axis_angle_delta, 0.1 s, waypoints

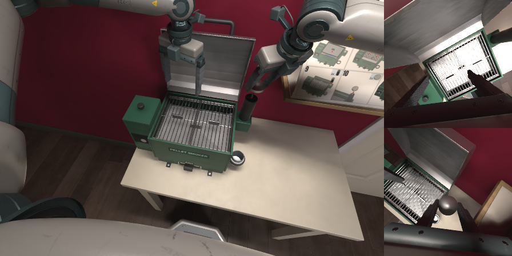R 610 -100 363, 29 17 -94, 49 -87 0, 56. L 600 151 327, 0 0 -100, -35 -94 0, 120. Base. Head 12 55. Camera 127 15 760, 56 12 -82, 21 -98 0

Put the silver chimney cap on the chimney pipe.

right position: 0.0 -0.1 -0.8; rotation: -0.64 0.22 0.74 0.5; gripper: 4.6
left position: 0.0 0.0 0.0; rotation: -0.14 0.03 -0.99 0.4
base: 0.0 0.0 0.0
head: -0.5 -0.3
